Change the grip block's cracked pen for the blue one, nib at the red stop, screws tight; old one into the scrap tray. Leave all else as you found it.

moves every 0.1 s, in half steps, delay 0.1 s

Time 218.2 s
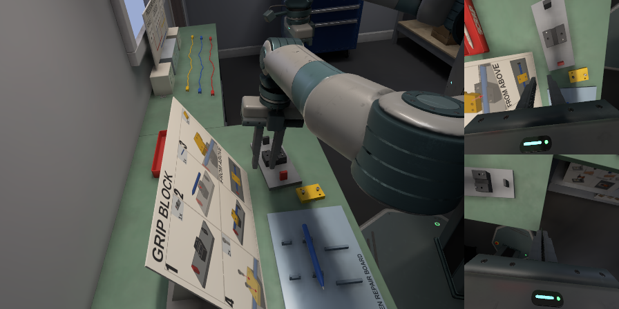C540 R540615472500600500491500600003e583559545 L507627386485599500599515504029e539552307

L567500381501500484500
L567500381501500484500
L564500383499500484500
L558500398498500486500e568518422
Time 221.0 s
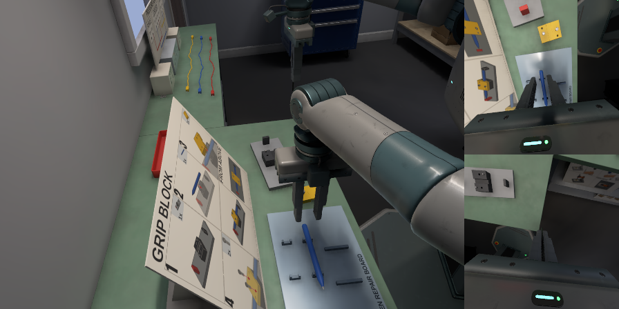C540 R540615472500600500491500600003e583559545 L526635353500600500600500505029e561562275

L504554501e493514505
L502530500500500500500e493506507
hold
hold
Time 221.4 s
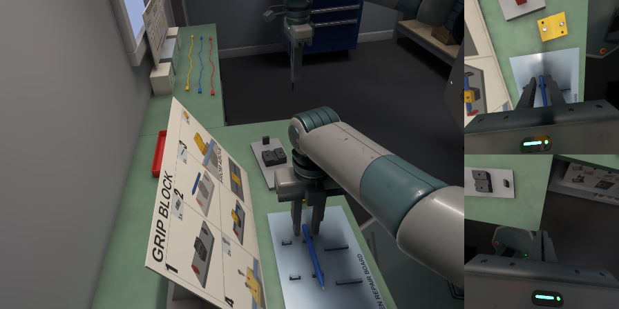C540 R540615472500600500491500600003e583559545 L526646353500600500600500505029e560565276

hold
L502498500500500500470
hold
hold
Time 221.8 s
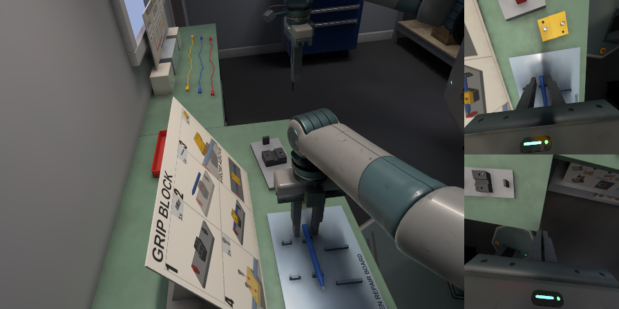C540 R540615472500600500491500600003e583559545 L526647353501600500600499505015e560566276

hold
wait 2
L502474502
L501448504
L499424516
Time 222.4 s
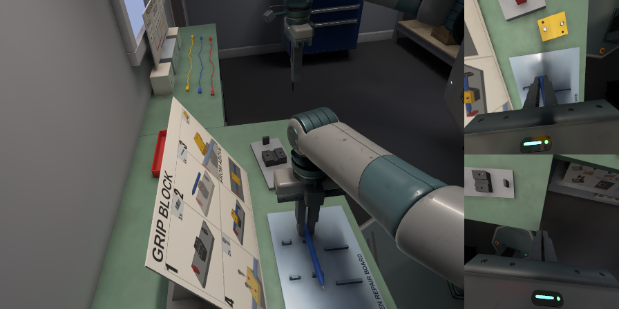C540 R540615472500600500491500600003e583559545 L525645353501600500600499505010e560565276

L499420532500498500500
L494436562
L489458587500496500500e439466573
L484478609500494500500e425468595
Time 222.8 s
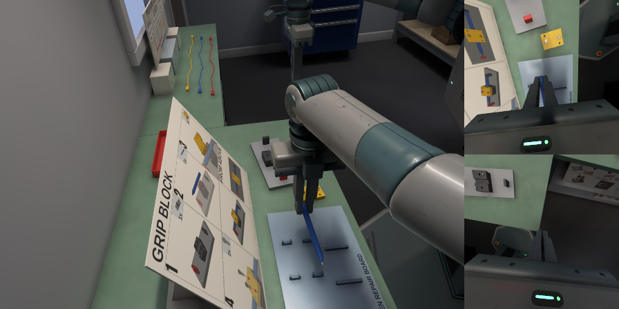C540 R540615472500600500491500600003e583559545 L525633359500600500600500506010e557560279

L484490621500494500500e424470605
L483496625502494500500
L483498627502494502500
L483498627502494502500
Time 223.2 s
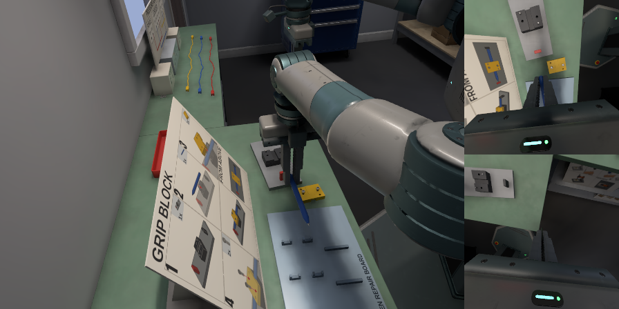C540 R540615473500600500491500600003e583559545 L521631380501600500600499510010e544555296

L483496627502494502500
L483498627502494500500e451490624
L481496627502492500500
L481498625500492502500
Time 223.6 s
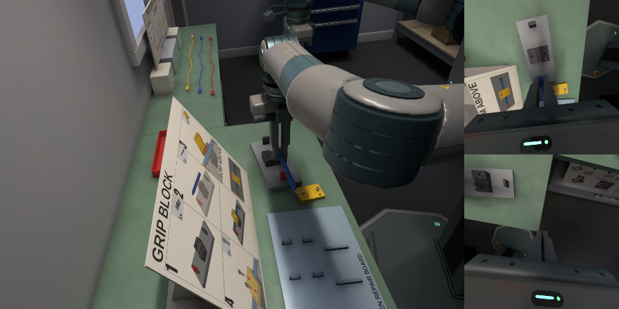C540 R540615472500600500491500600003e583559545 L517631402501600500599499514010e534553317

L483498623
L485506611502494502500
L488514595
L492528561
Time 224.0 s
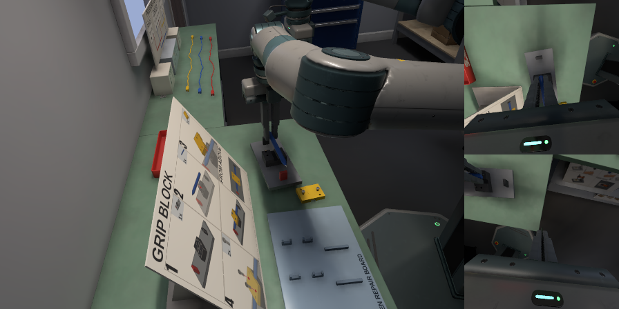C540 R540615473500600500491500600003e583559545 L514631423501600499598499518010e528552338

L494536534
L498530510
hold
hold
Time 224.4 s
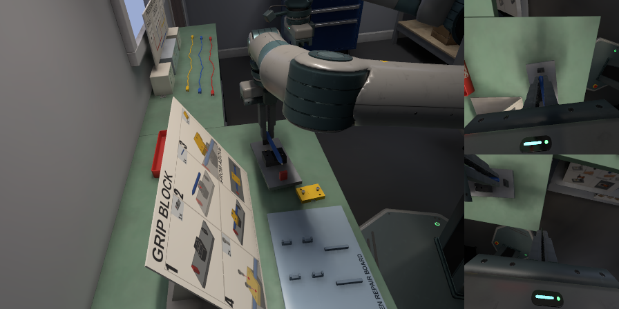C540 R540615473500600500491500600003e583559545 L513637430500600500598500519010e527556346

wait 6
L502498500
hold
L502502498500498500500
L505506495
L505510495
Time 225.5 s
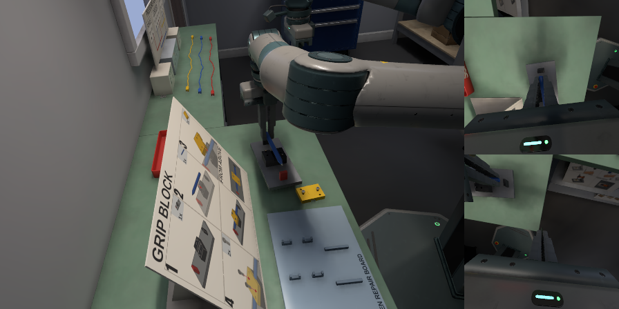C540 R540615473500600500491500600003e583559545 L513637430500600500598500519010e527556346

L505512497
L502512498
L502512498
L502510498e499504508
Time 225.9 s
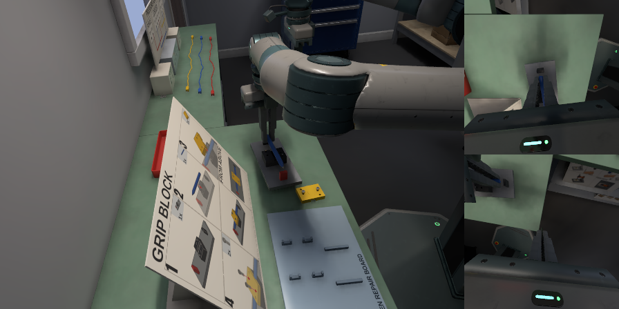C540 R540615473500600500491500600003e583559545 L513640429500600500598500519010e526558346

L502508500
L502504502
hold
L502500502
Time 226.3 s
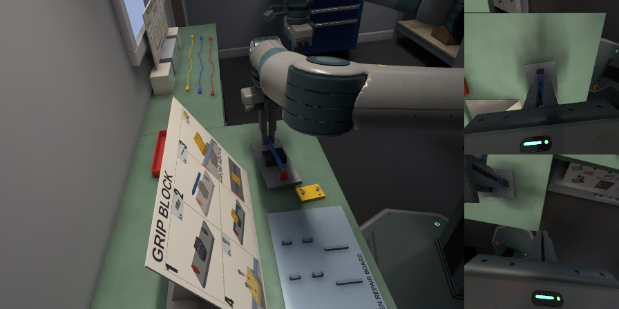C540 R540615473500600500491500600003e583559545 L513641429500600500598500519010e526558346

L500498502
L499498504
L501498504
hold
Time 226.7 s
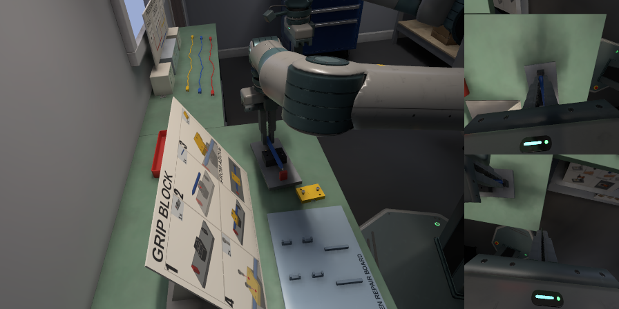C540 R540615473500600500491500600003e583559545 L513642430500600500598500519010e526558347

L502498502
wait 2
L502500500
L502502498
L502504498
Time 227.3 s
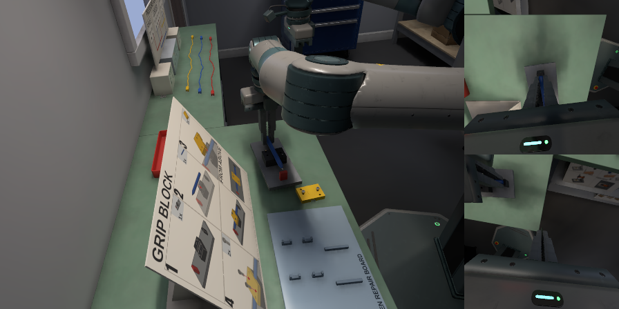C540 R540615473500600500491500600003e583559545 L513642430500600500598500519010e526558348

L502504498
L502502498
L502502498
hold
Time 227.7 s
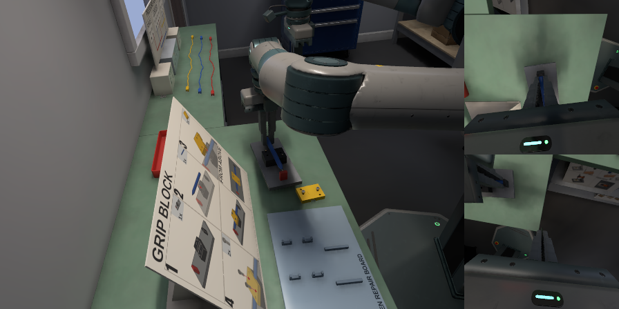C540 R540615473500600500491500600003e583559545 L513642430500600500598500519010e526558348

L502500498500500500517
hold
hold
hold
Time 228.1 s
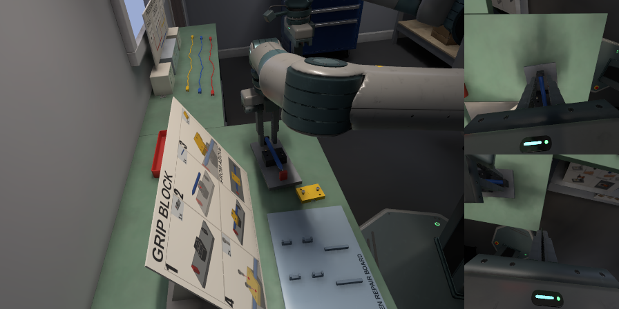C540 R540615473500600500491500600003e583559545 L513643430500600500598500519027e526559348

hold
hold
hold
hold
L501498496
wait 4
L502470498
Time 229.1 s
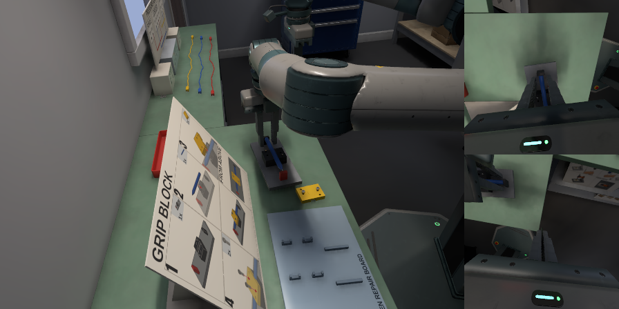C540 R540615473500600500491500600003e583559545 L513643430500600500598500519027e526559347

L505444495
L515430472
L528438444
L541460412
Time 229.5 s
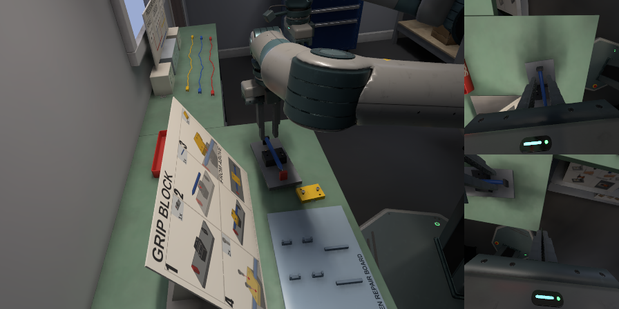C540 R540615473500600500491500600003e583559545 L514634428500600500598500519027e527555345

L551482387e524484393
L560496374
L560500370498500498540
L562500372498500498540
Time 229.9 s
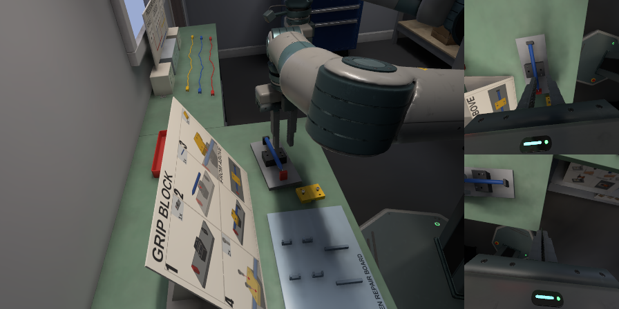C540 R540615473500600500491500600003e583559545 L523631409499600501598500519027e531551327

L560500374498500498540
L553500389498500500518
L543500410
L528500444e527504450
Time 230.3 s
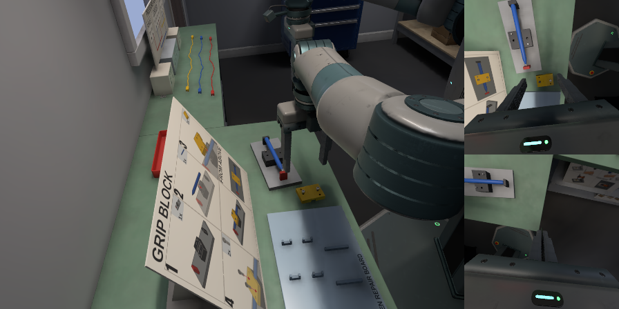C540 R540615472500600500491500600003e583559545 L533631388499600500598501519082e539552306

L514500474e512502478
Le501500496
hold
hold
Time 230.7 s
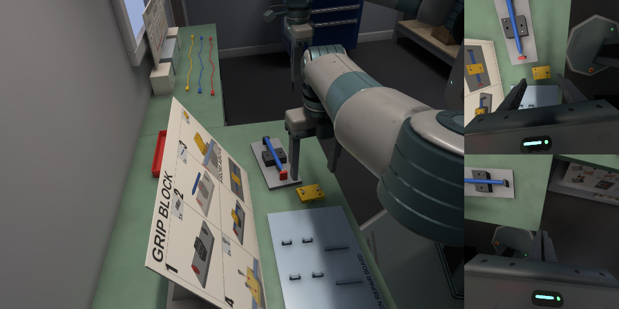C540 R540615473500600500491500600003e583559545 L535631383500600500598500519082e543553299

hold
hold
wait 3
L502528500
L502556500
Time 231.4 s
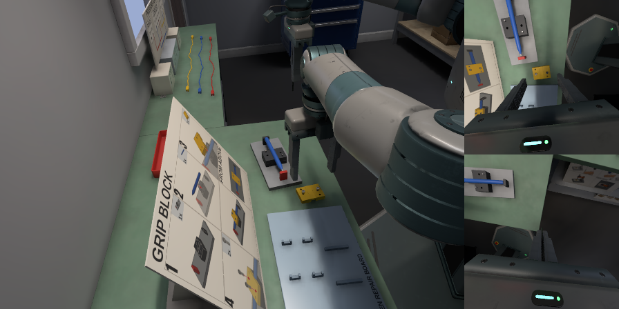C540 R540615472500600500491500600003e583559545 L535631383500600500598500519082e543553299

L502580500e487542506
L502582500502500500500e489542506
L502568500
L502546500
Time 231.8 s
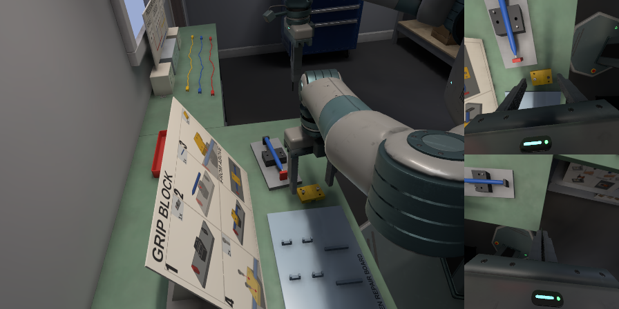C540 R540615473500600500491500600003e583559545 L535645383500600500598500519082e541559300

L502524500
hold
hold
hold
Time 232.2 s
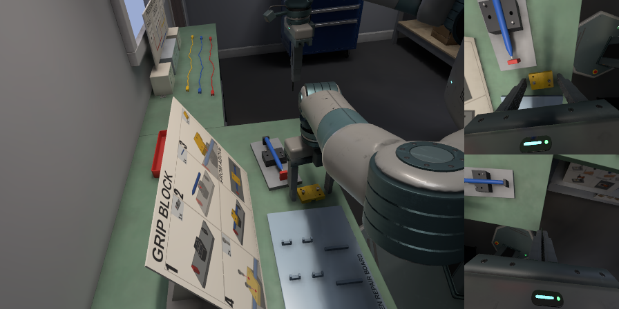C540 R540615472500600500491500600003e583559545 L535650383500600500598500519082e540563300

L502498500500500500460
L502498500500500500460
L502498500500500500460
L502498500500500500490
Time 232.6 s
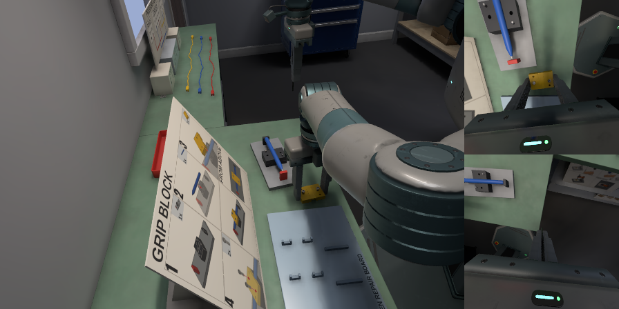C540 R540615472500600500491500600003e583559545 L535650383500600500598500519059e540563300

L502498500500500500490
L502498500500500500490
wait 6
L502498502
hold
hold
hold
L502470500
L502440502
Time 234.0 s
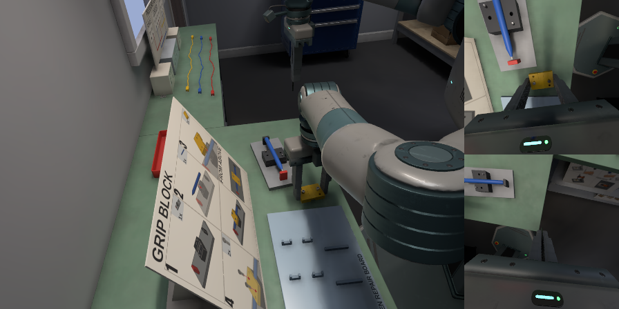C540 R540615472500600500491500600003e583559545 L535650383500600500598500519059e540563300

L496416512
L487416526
L469438554e479460555
L454464580
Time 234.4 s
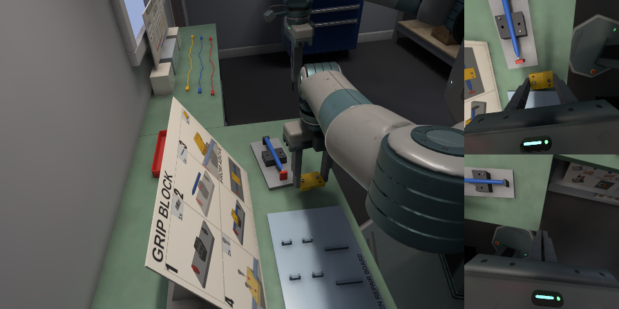C540 R540615472500600500491500600003e583559545 L534638385500600501598500519059e541557301

L443484598
L440494605
L442498606
L445500598
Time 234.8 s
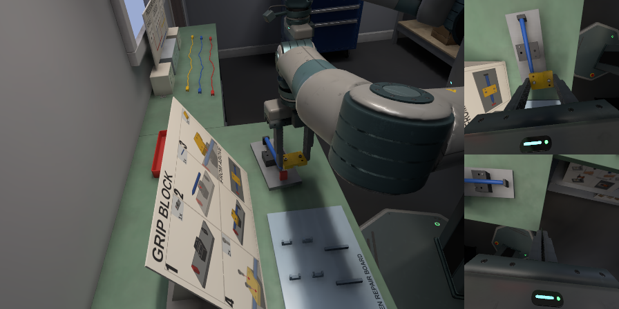C540 R540615473500600500491500600003e583559545 L525634400501600500598499519059e534553317

L459510572
L474520544
L489518518
hold
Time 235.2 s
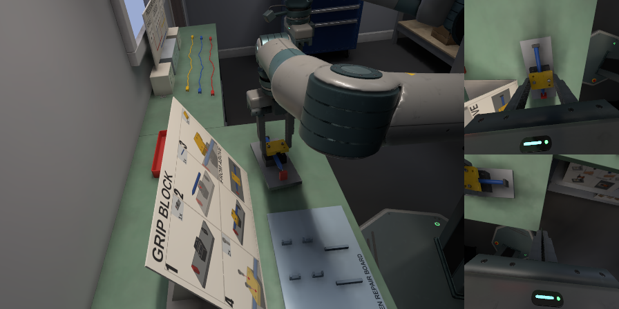C540 R540615473500600500491500600003e583559545 L517635414501600500598499519059e529555331

hold
hold
hold
hold
hold
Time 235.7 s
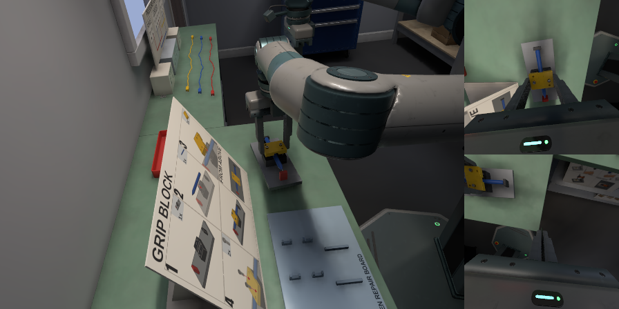C540 R540615473500600500491500600003e583559545 L516637415500600500598500519059e529556332

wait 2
L502500500
L504504501
L504506501
L504508501
L502508500
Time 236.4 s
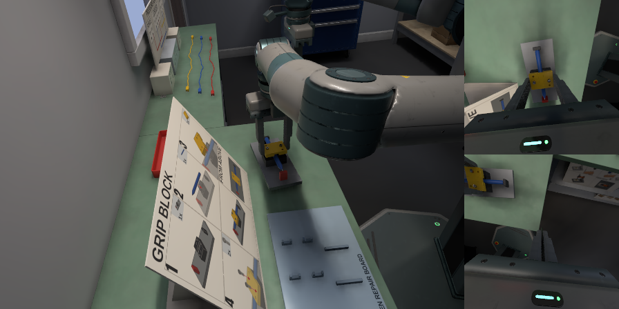C540 R540615473500600500491500600003e583559545 L516637415500600500598500519059e529556332

L502508500
L500506500e499498506
L500506498e499500506
L502506498
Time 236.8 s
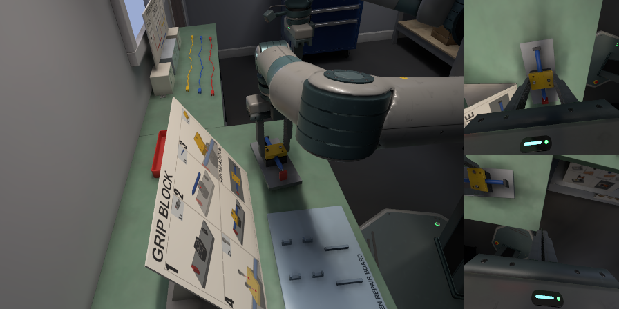C540 R540615473500600500491500600003e583559545 L516639415500600500598499519059e529557332

L502506498
hold
hold
L502502498500500500521
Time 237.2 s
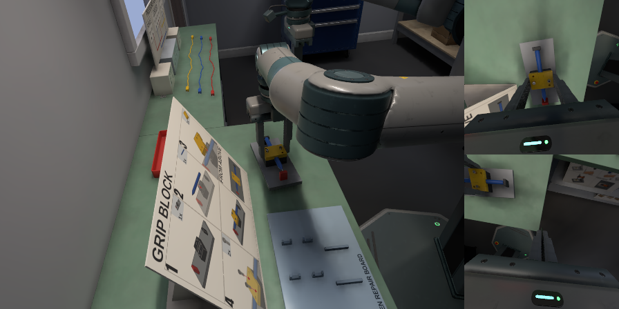C540 R540615473500600500491500600003e583559545 L516640415500600500598500519059e529557332

hold
hold
L502498500
hold
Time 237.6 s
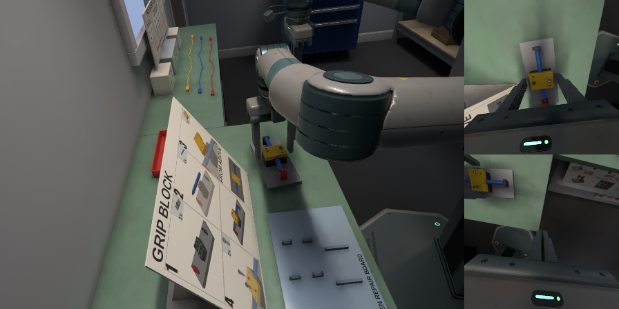C540 R540615473500600500491500600003e583559545 L516641415500600500598500519080e529557332

hold
hold
L502468498
R499498496500498500500 L503438492
R489496472500490500500 L511422471500502500500
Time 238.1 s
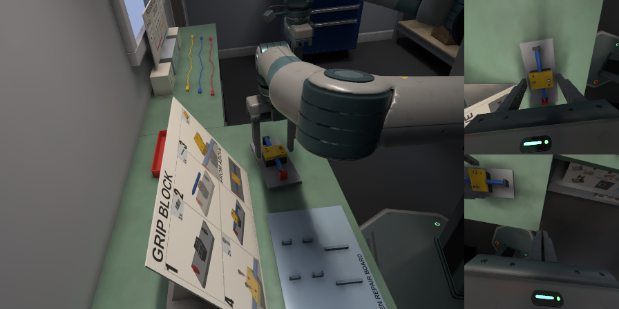C540 R540615473500600500491500600003e583559545 L516638415500600500598500519080e529556332

R477496441500482500500 L519428444500506500500
R463494409500472500500 L529448412500510500500
R453494391500468502500 L535466388500514500500e540486395
R449494380500464502500 L539478375498514500500
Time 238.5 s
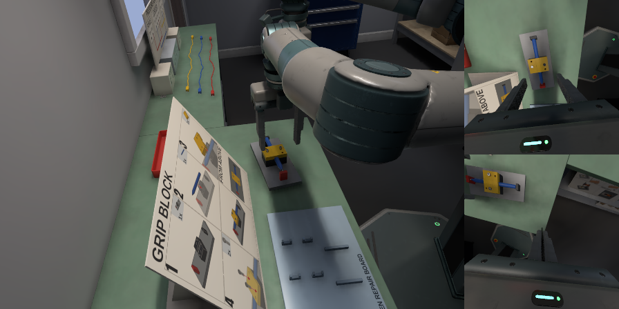C540 R535615462501600500479500598003e577559538 L519627405500600501599500515080e533550323

R449494380500462502500e433492389 L542478373498514500460
R449494380500462502500 L542480373498514500460
R449494382498462502500 L542480373500514498460
R450498384498464502500 L544482373498514498483
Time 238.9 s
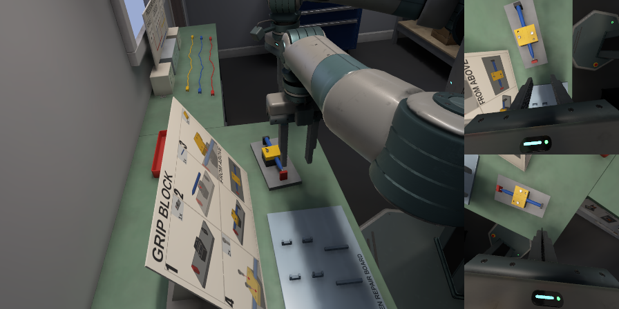C540 R526614441501600501458500591003e565557518 L526623383499600501600501506038e542550302

R451504390498466502500 L543480375498516498500
R459516408500472502500e470510404 L543480375498516500500e589522395
R469528428500478502500 L541480379498514500500e594522400
R476538447499484504500 L536482393498512500500
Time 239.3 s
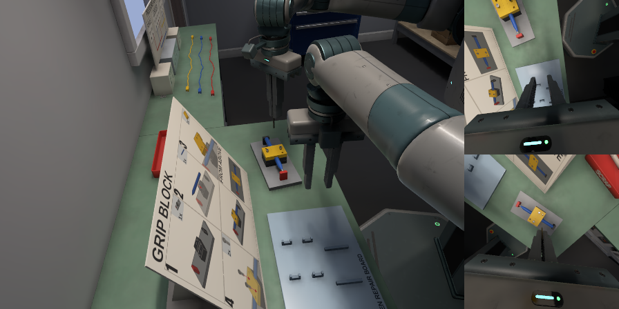C540 R518616422501600501441500581003e557559499 L533620360500600501600501497030e557554281

R482540461498488502500 L531484414498510500500
R490528476 L519490448
R496514489
hold
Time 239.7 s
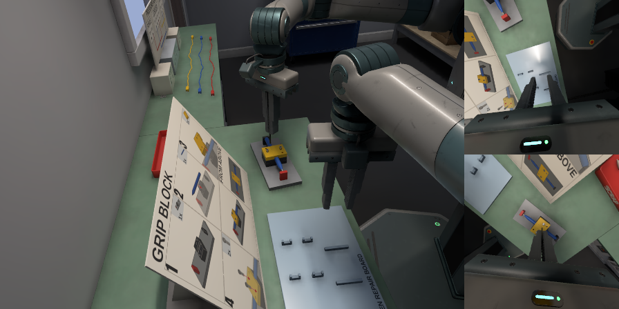C540 R515622415501600500435501576003e555562490 L538618346499600501600501492030e571558268

R502498502500500502500
R504498503
hold
hold
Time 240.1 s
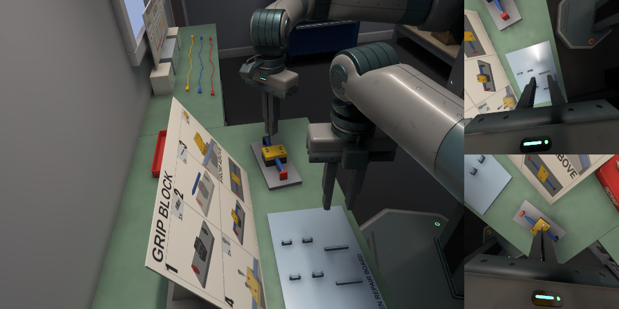C540 R514622415500600500435500576003e555562490 L538618346500600500600500491030e571558268

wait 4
R504496503
R503496505
hold
hold
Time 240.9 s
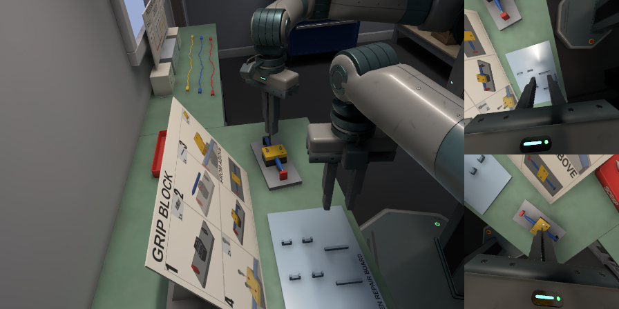C540 R514622416500600500435500576003e555562491 L538618346500600500600500492030e571558268

hold
R498510500
R494520499
R494524499
R496520501
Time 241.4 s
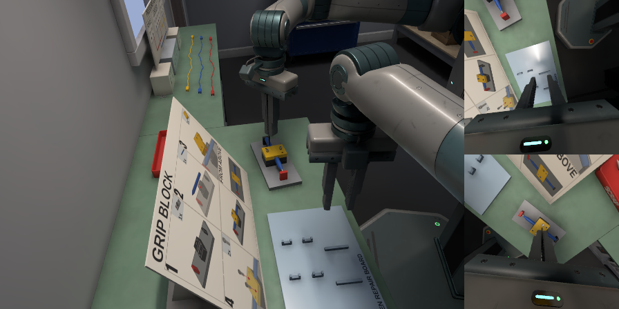C540 R514624416500600500435500576003e554563490 L538618346500600500600500492030e571558268

R500516502
R502514502
hold
hold
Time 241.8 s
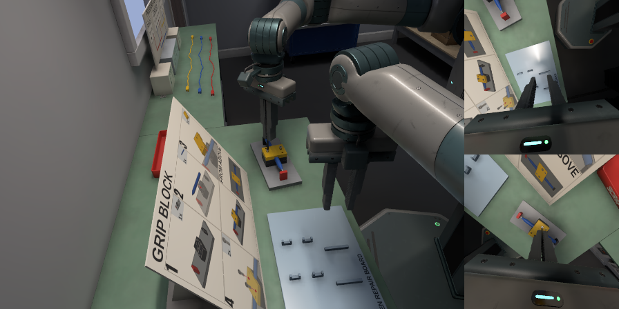C540 R513627416500600500435500576003e554565490 L538618346500600500600500492030e571558268

L502498502
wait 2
R504502503
R504496503
hold
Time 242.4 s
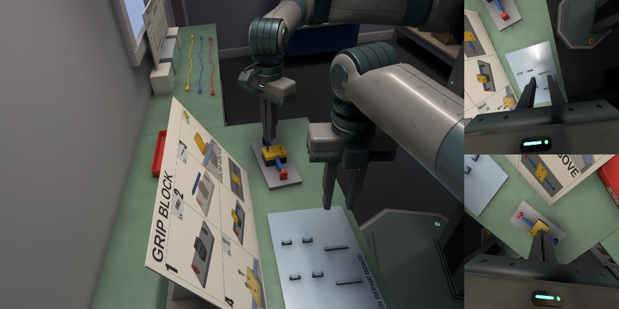C540 R513627416500600500435500576003e554566490 L538618346500600500600500492030e571558268

hold
R504502503
R504506501
R502508500
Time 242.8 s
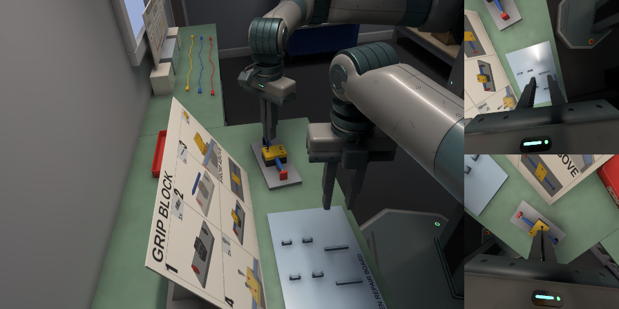C540 R513627416500600500435500576003e554565490 L538618346500600500600500492030e571558268

hold
hold
R502506500500526500500
R504504499500556500500e499496494
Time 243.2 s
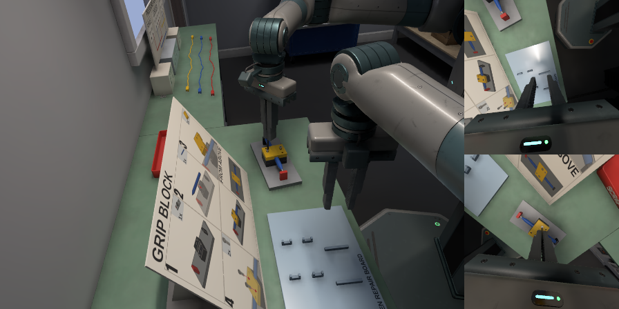C540 R513627416500600500435500576003e554566490 L538618346500600500600500492030e571558268

R505504497500592500500
R505504495500616500500
R503504494500632500500e499494492
R501504494500640500500
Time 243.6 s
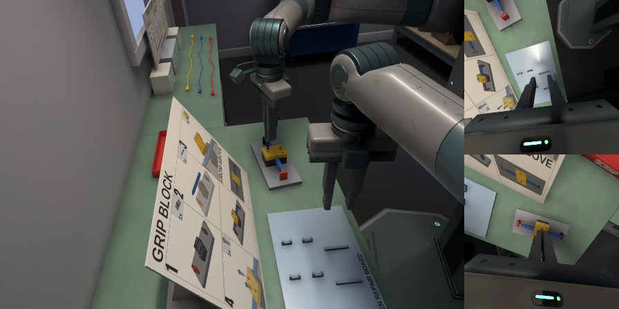C540 R514627415500600500476500597003e554565490 L538618346500600500600500492030e571558268

R499504496500644500500
R497504495500644500500e498490486
R496504497502644498500
R494504499502644498500
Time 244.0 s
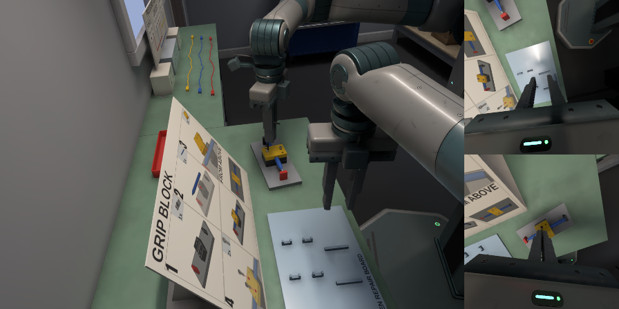C540 R513627413500600499557501582003e554563489 L538618346500600500600500492030e571558268

R494504499500646498500
R494504501500646500500e499494492
R493504503502644500500
R495504505502644500500e501486492
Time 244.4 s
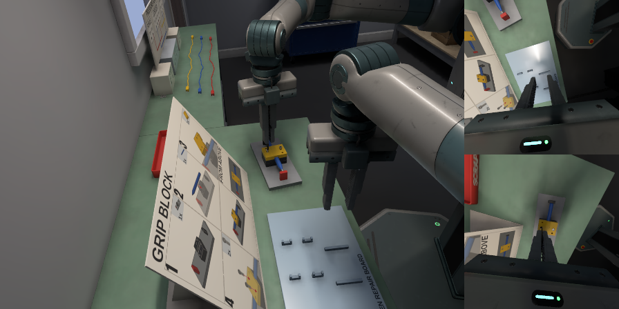C540 R512627412500600499600500510003e554561487 L538618346500600500600500492030e571558268

R494504509502644500500
R496504510500646500500
R496504512500644500500e501488496
R498504512500644498500e502486498
